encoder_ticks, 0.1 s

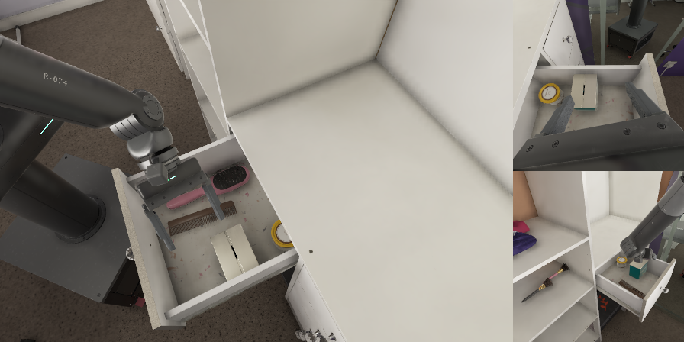R joints 17 43 37 122 -108 61 -49, 627 4 817, 56 -50 -66, -55 -82 16, 94. Camera 815 -102 1336, -20 43 -88, 94 34 -5
2241,2532,2473,3433,815,2739,1487,94

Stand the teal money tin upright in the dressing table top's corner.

2191,2592,2464,3375,791,2832,1604,94
